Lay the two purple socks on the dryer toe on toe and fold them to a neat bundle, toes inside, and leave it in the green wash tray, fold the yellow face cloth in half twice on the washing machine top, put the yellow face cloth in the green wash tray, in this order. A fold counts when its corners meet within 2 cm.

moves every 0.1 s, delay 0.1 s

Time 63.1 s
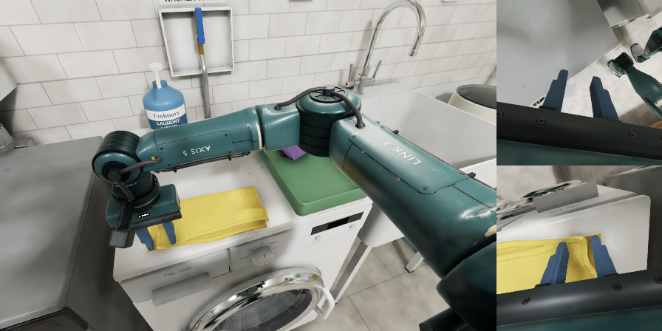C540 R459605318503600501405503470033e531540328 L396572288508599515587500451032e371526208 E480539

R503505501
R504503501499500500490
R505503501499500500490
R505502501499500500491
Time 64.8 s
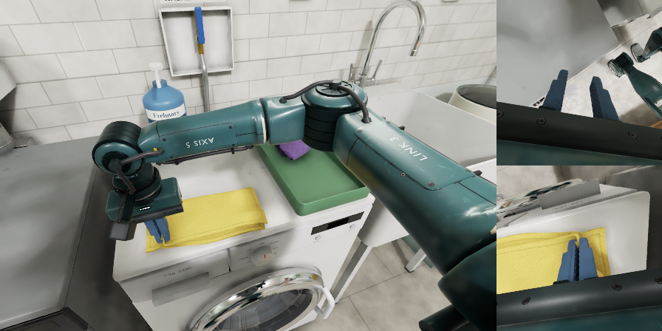C540 R460601319503600501405503470003e533538328 L396572288508599515587500451032e371526207 E480539

hold
R498502500
R496504500
R493505499
R491503499500500500529
R490502498
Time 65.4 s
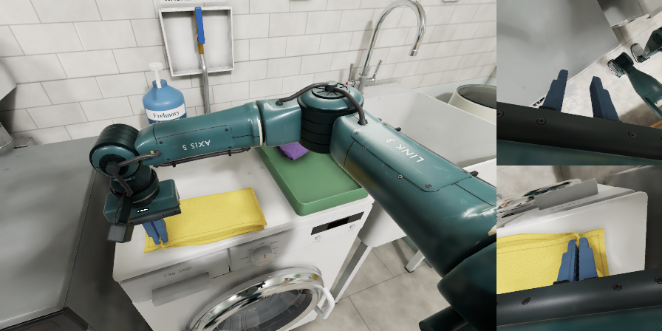C540 R458602319503600501405503470003e531539327 L396572288508599515587500451032e371525207 E480539

R491500498500499500536
R494498499
R496495501500500499500
R496491508501500497500
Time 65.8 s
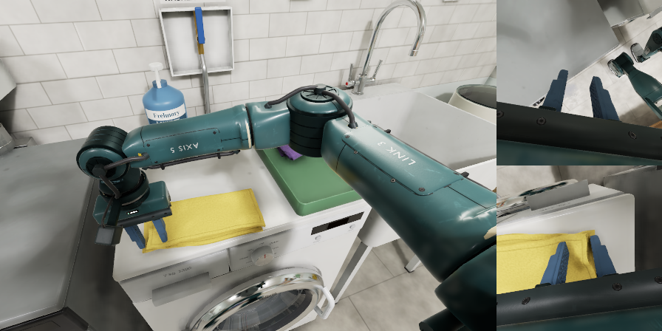C540 R455603318503600501405503469037e528539326 L396572288508599515587500451032e371525207 E480539

R495487515502500495500
R495490517502500494500
R496496515501500495500
R498500509501500497500
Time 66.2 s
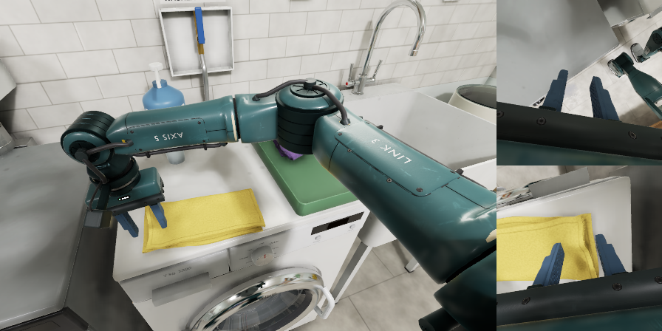C540 R453598323510599503405510469045e523537324 L396572288508599515587500451032e371525207 E480539

R500500503
hold
hold
R500502500500501500500
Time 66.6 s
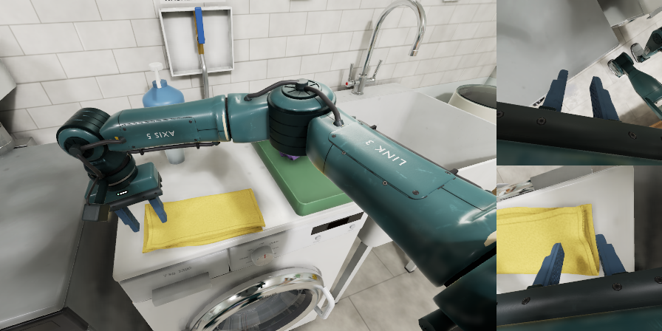C540 R452598325513599504406513469045e521537323 L396572288508599515587500451032e371525207 E480539

R500510499500505500500
R500518498500509500500
R500521498500507500500
R500519500500503500500
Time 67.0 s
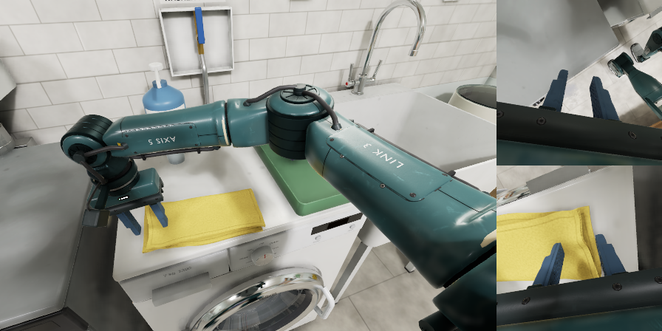C540 R452601325513599503404513474045e520539323 L396572288508599515587500451032e371525207 E480539

R501513500
R501511500500500499490
R503508500
R505507501499500498490
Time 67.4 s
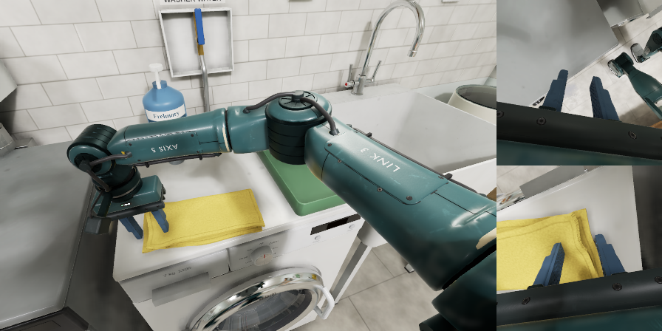C540 R452605325512599503403512479044e520540323 L396572288508599515587501451032e371526208 E480539

R508505502499500498490
R509504502499500499490
R507504501499500499490
R507504501500500499490
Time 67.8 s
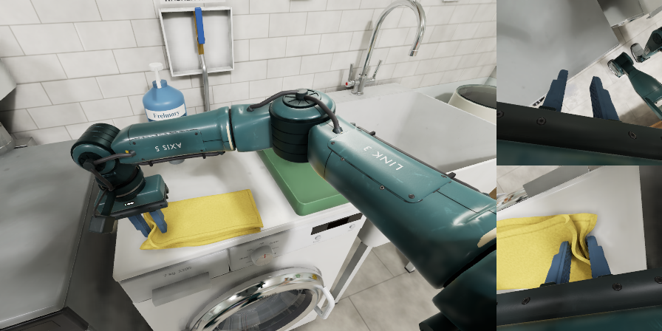C540 R454605325512599503403512479024e522540324 L396572288508599515587500451032e371526207 E480539

R506504501500500499492
R505504501499500499493
R504504500499500500495
R502504500500499500495
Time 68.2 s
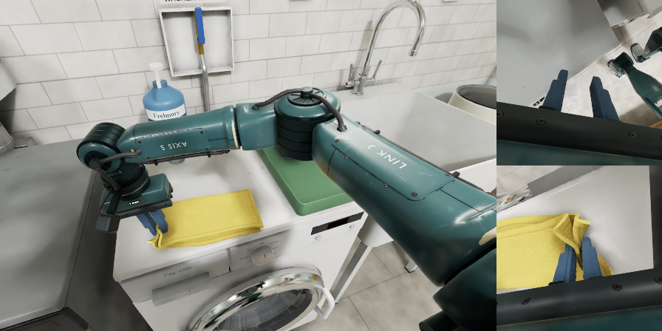C540 R456605326513599503403513479010e524540325 L396572288508599515587500451032e371526207 E480539

hold
R502505499499500499500
hold
R500499500500500500500
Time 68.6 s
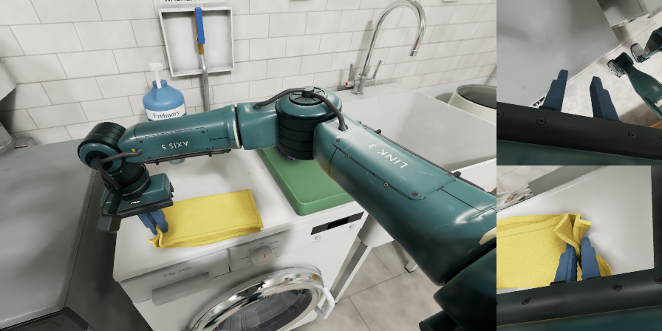C540 R456604326513599503403513479008e524540325 L396572288508599515587500451032e371526207 E480539

R502493500
R505488500499499500500
R506483500
R505480501
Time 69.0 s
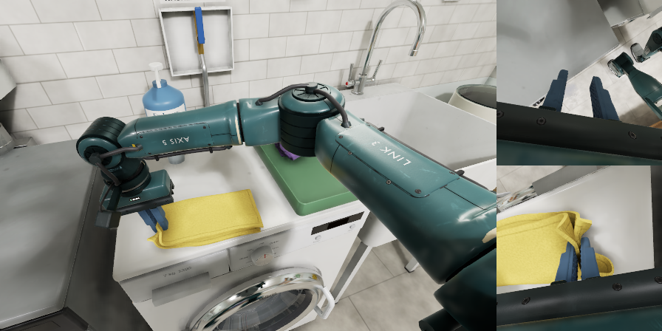C540 R457602326513599503403513479007e525538325 L396572288508599515587500451032e371526207 E480539

R503487500
hold
R500500500
hold
hold
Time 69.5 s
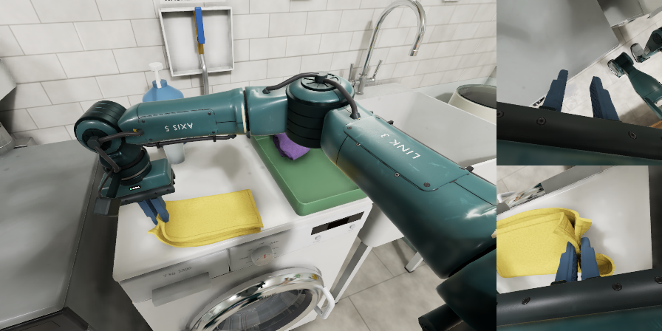C540 R459596326513599502403513478007e527535326 L396572288508599515587500451032e371525207 E480539

R505493501
R511486503499500502500
R521483505498500507500
R529483507498500510500
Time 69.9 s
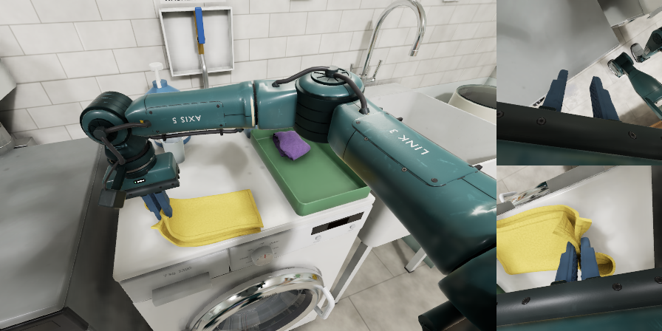C540 R461593327512599502403512478007e530534327 L396572288508599515587500451032e371525207 E480539

R534487508497501512500
R535492507496501514500
R536497507496500515500
R536500508497500515500
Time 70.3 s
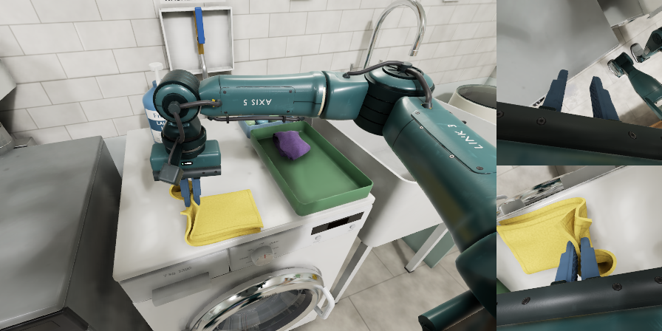C540 R475587330493600498402493479007e554534331 L396572288508599515587500451032e371526207 E480539

R535506508497500514500
R534510508497500513500
R527511506497500509500
R519510504498500506500
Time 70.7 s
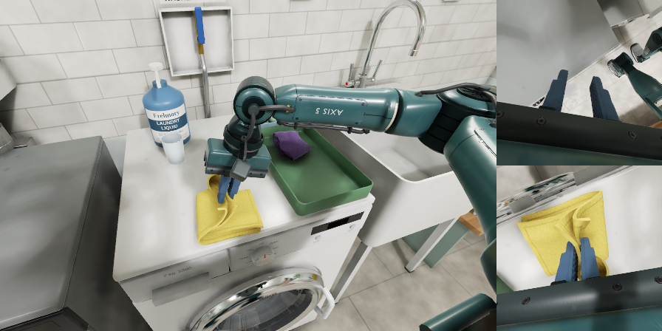C540 R492590334471595494407470480007e580540327 L396572288508599515587500451032e371526207 E480539

R508506502
R502502501
hold
R500500500
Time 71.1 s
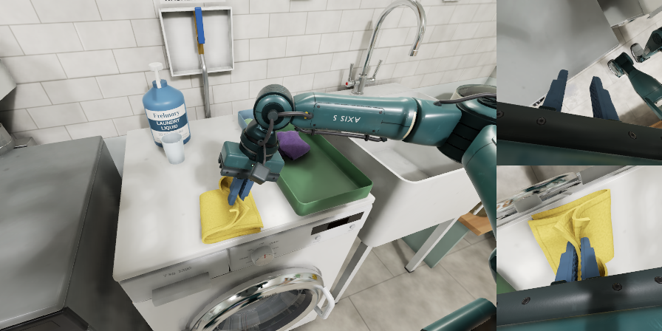C540 R495592335468594493408467480007e587543324 L396572288508599515587500451032e371526207 E480539

hold
R500500500500500501500
hold
hold
hold
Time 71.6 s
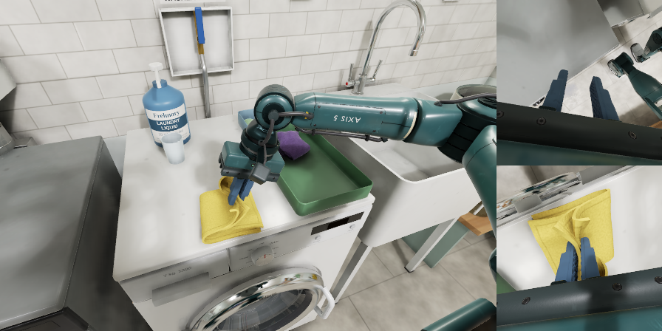C540 R495592335467594493408466480007e587543324 L396572288508599515587500451032e371525207 E480539

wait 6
R505500501500500501500
R510501502499500503500
R515504503499500506500
R517507504499500507500
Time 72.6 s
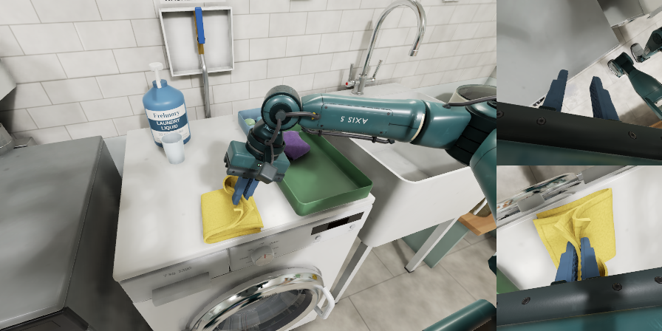C540 R498592335464593492409464481007e590543323 L396572288508599515587500451032e371525207 E480539

R513512503498501509500
R507516502498501510500
R505513501498500507500
R503507500499500503522
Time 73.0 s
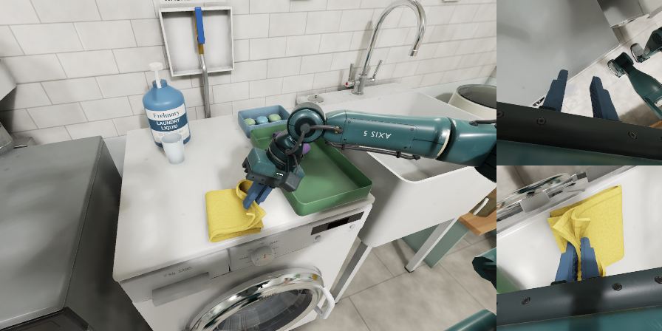C540 R503598336453588490414452482007e599547317 L396572288508599515587500451032e371526207 E480539

R502501501
R502499500500500501500
R502497501
R501498500
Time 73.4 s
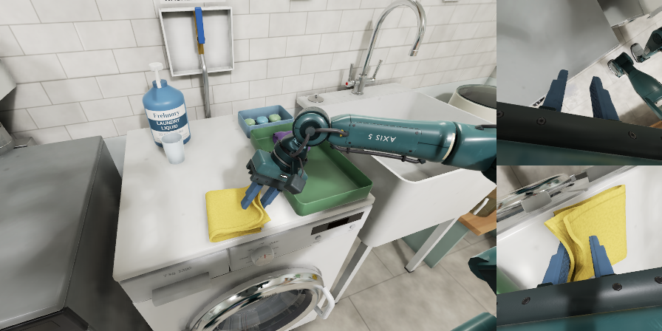C540 R504599337451587490415450482029e601548315 L396572288508599515587500451032e371526207 E480539

hold
hold
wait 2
R504493501500502499507
R508485501500505498500
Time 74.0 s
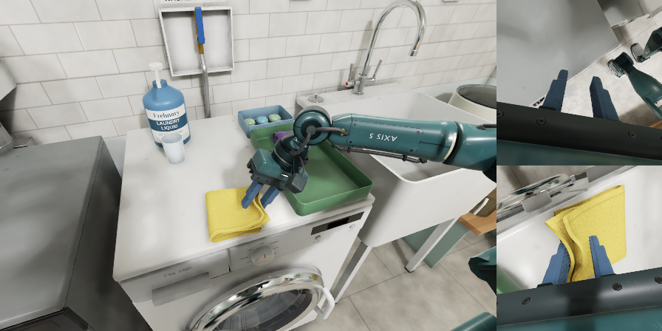C540 R505598337451587490415450483029e601548315 L396572288508599515587500451032e371526207 E480539

R508481502500512497500e507487496
R505483503500521495540
R499489504500530493540
R492496504499537491540
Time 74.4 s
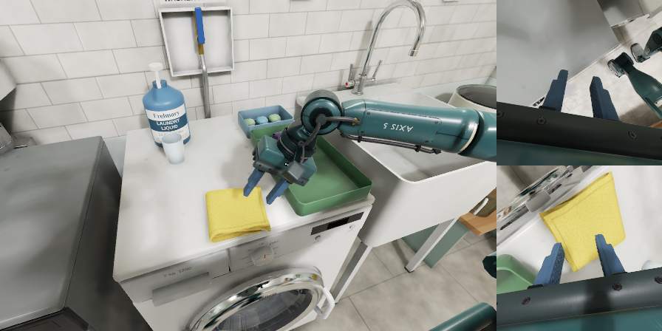C540 R507590338456590502411456504049e604544314 L396573288508599515587500451032e371526207 E480539

R488499504498541491500
R486499503497543491500
R486499502495545492500
R487500502494545493500e459492520
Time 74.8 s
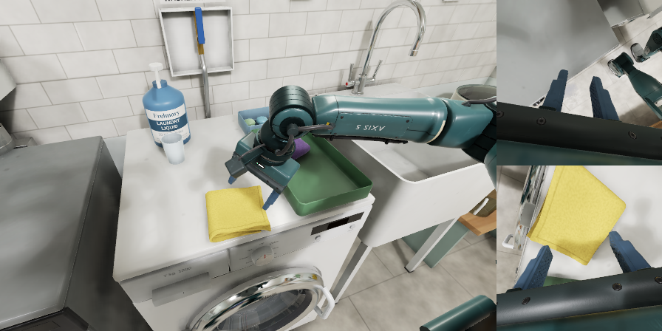C540 R502590339475595520425468558084e593541321 L396573288508599515587500451032e371526207 E480539

R489501501493544494500e461492516 Le501498500
R490501500492544495500
R491503498491544497500
R491503498491545499500
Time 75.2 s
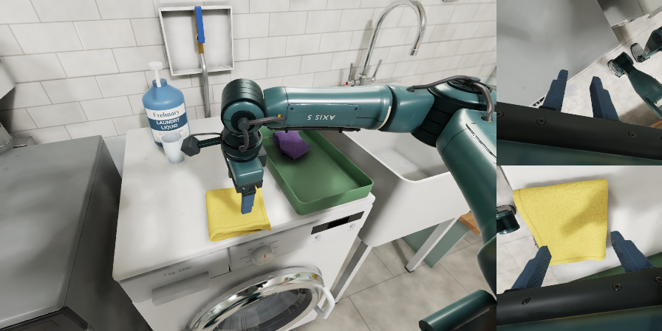C540 R497590339496598517477482596085e576538328 L396572288508599515587500451032e371524207 E480539

R491505498491544500500
R491506498491543502500
R493506498493535503500
R495504499495525502500
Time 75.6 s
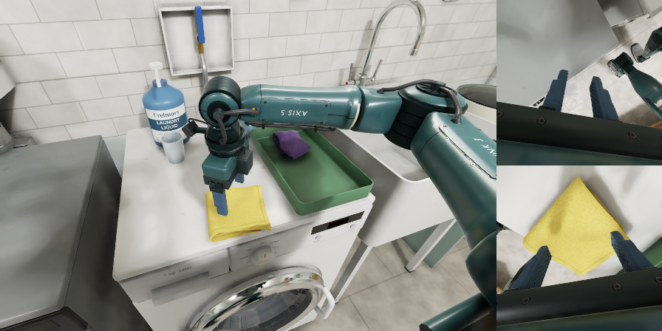C540 R493592338502600503540496592085e568540330 L396572288508599515587500451032e372524207 E480539

R497502499498513501500
hold
hold
hold
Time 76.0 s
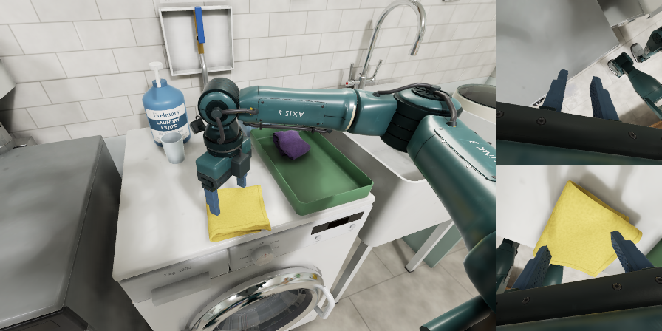C540 R492593338501600500555499584085e567541330 L396572288508599515587500451032e371525207 E480539

R504501500498505501460
R509502499496512503460
R515503498495519505460
R519504497494523506460
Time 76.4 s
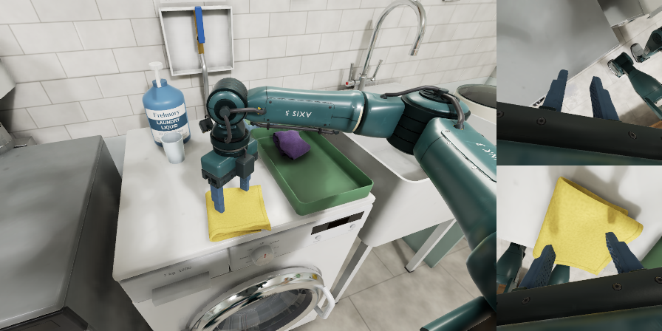C540 R495593338498600497564504576067e570542329 L396572288508599515587500451032e371525207 E480539

R520505498494526507467
R519504498494526508500
R519504498495525509500
R518504499496524508500
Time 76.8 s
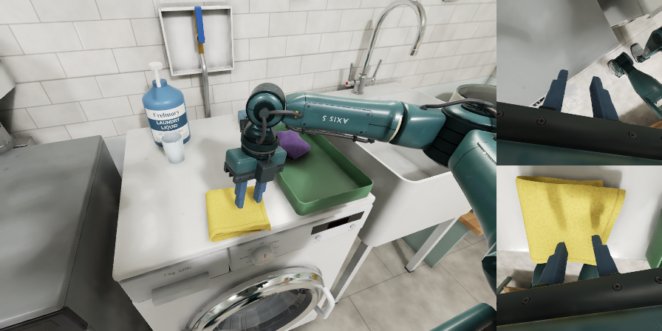C540 R503595337484598491587519546031e584546325 L396572288508599515587500451032e371525207 E480539

R515504500497520507500
R511503500498515505500
R506501500499508503500
hold
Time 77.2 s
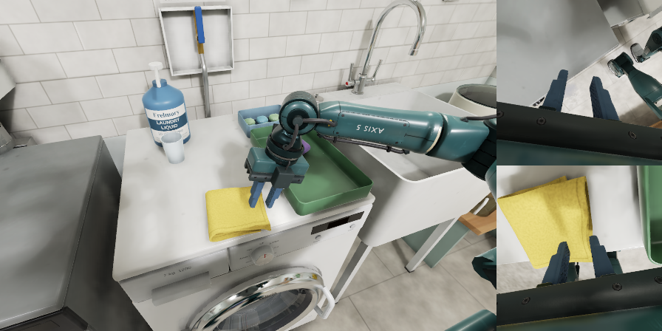C540 R509597337472596494594529520029e596548319 L396572288508599515587500451032e371525207 E480539

R500500500
hold
R500501500
R499508500
R498515500500500501500
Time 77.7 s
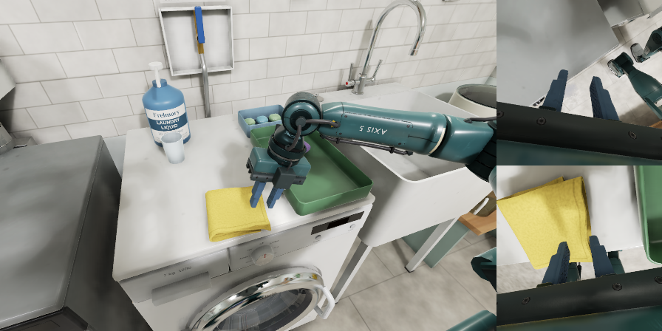C540 R510597337472596494594529520029e597548318 L396572288508599515587500451032e371525207 E480539

R498517500500500502500
R500515500
R500509500
R500504500
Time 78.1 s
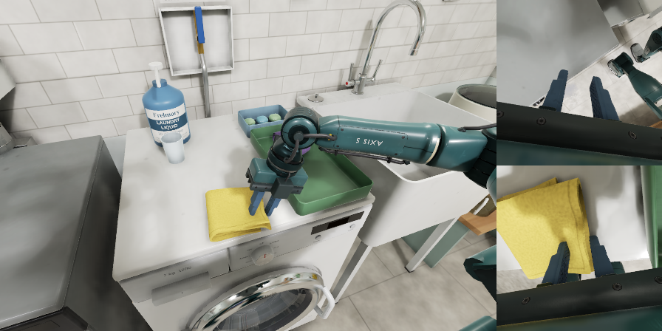C540 R509603337470595494593531520029e597550318 L396572288508599515587500451032e371525207 E480539

hold
R500502500500500499492
R499502499
R497501499500500500490
R497501499499500500491
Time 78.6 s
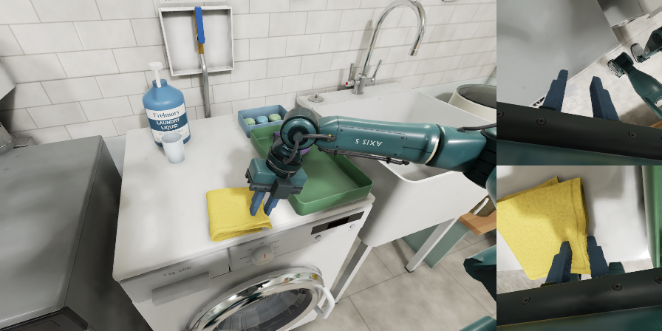C540 R509603337470595494593531520022e597550318 L396572288508599515587500451032e371525207 E480539

R496501499499500499491
R496501499500500499493
R497501499
hold
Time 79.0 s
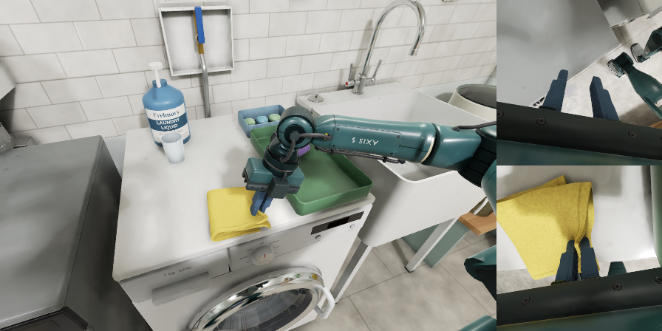C540 R507603337470595494593531520006e596550319 L396572288508599515587500451032e371525207 E480539

hold
hold
R499496500500500500492
R496492499
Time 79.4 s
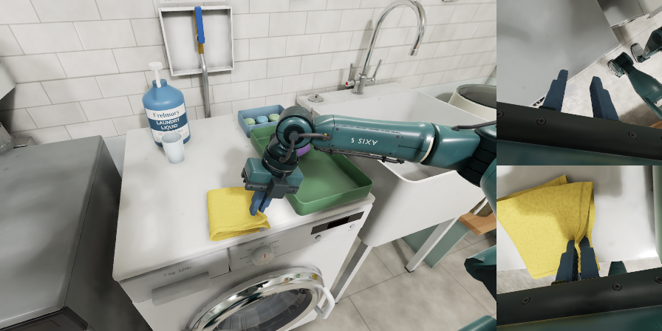C540 R507602337470595494593531520005e595550319 L396572288508599515587500451032e371525207 E480539

R492488498
R488484497
R488486497
R490492498
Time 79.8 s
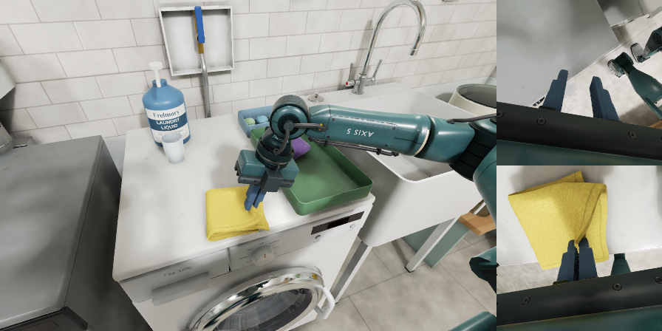C540 R503596336470595494593531520003e593549320 L396572288508599515587500451032e371525207 E480539

R494496499
R498499500
hold
hold
R504503500
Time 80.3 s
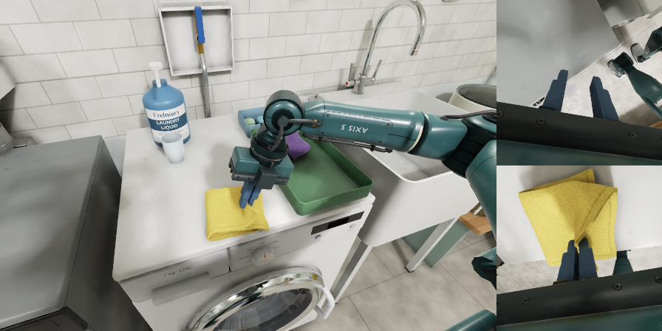C540 R501595335470595494593531519003e590548322 L396572288508599515587500451032e371525207 E480539

R508506501
R511510503
R511513503
R508512502
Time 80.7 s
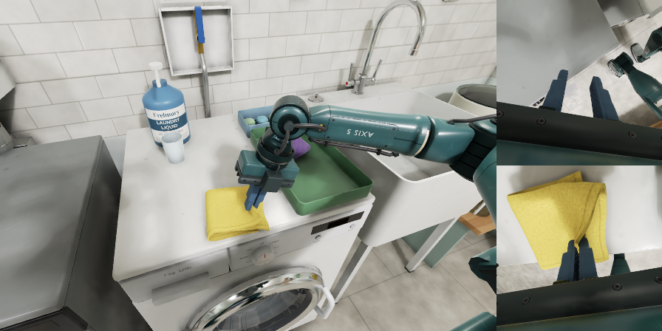C540 R504598336470595494593531520003e593549320 L396572288508599515587500451032e371525207 E480539

R504508500500500499540
R501503499500500498540
R500500499500500497540
R501499498501500496537
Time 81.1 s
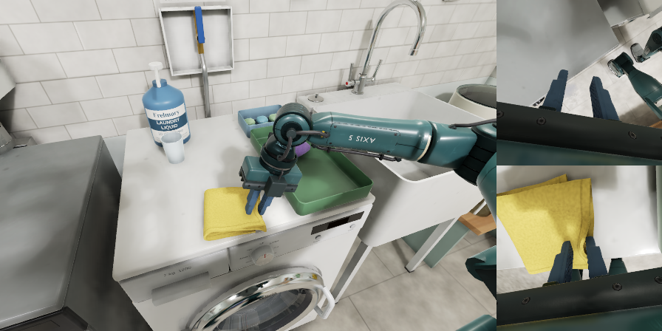C540 R506601336472596494594529520024e594550319 L396572288508599515587500451032e371524207 E480539

R501498498501500496500
R501497498501499495500
R501496497501499495500
R501496497501500495500
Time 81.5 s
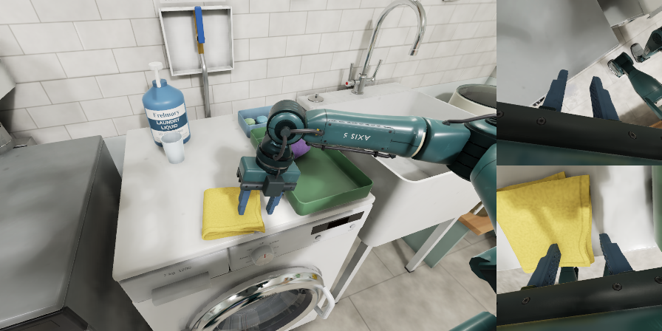C540 R506600335478597495595522521057e592549321 L396572288508599515587500451032e371525207 E480539

R501496498
R500498499500500498500
hold
hold
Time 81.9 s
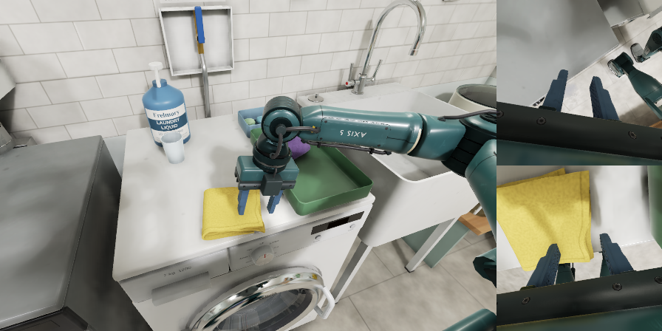C540 R506599334482598496596518521057e590548322 L396572288508599515587500451032e371525207 E480539

hold
R497502500500503500500
R491506499500507500500
R490510499500508500500
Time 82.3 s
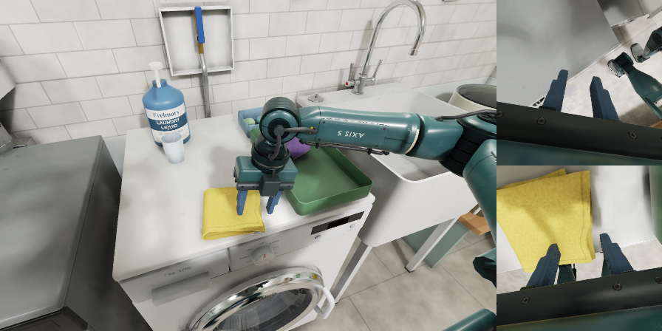C540 R505599334482598496597518517057e589548322 L396572288508599515587500451032e371525207 E480539

R494513500
R498513500
R500511500
R500508500
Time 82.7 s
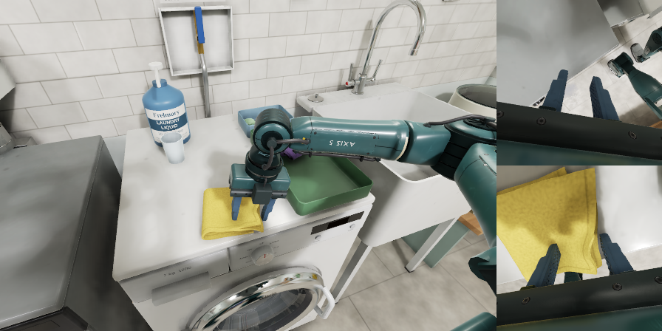C540 R503604334482598498598518512057e587551323 L396572288508599515587500451032e371525207 E480539

R500507500
R501505500
R501504500
R500503500500500500492
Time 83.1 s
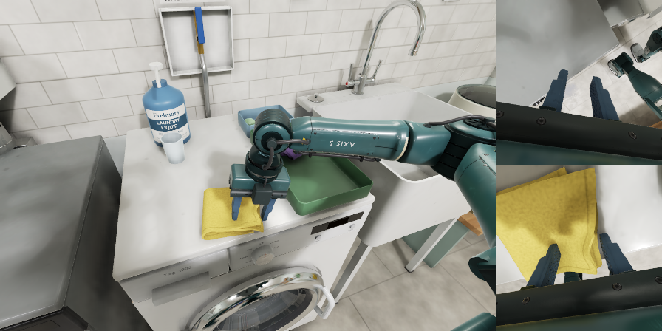C540 R503604334482598498598518512056e587551323 L396572288508599515587500451032e371525207 E480539

R498503500500500501500
R497503500499500502490
R498503499499500502500
R498502500500500497493
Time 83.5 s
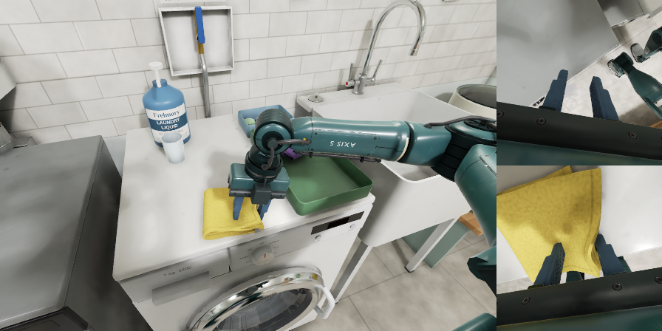C540 R502604334479598497597521512044e588551323 L396572288508599515587500451032e371525207 E480539

R497501500501500489500
R497502500501500487490
R495502499501500491500
R496503499501500495490
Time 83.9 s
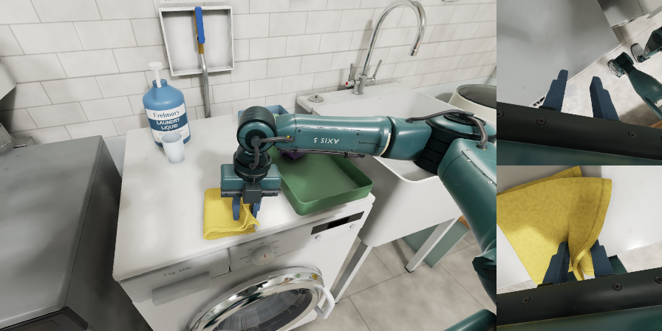C540 R500603334491600498599509512027e581550326 L396572288508599515587500451032e372525207 E480539

R495503499500500498490
R496503500500500499490
R496503500500500500490
R497503500500500500492
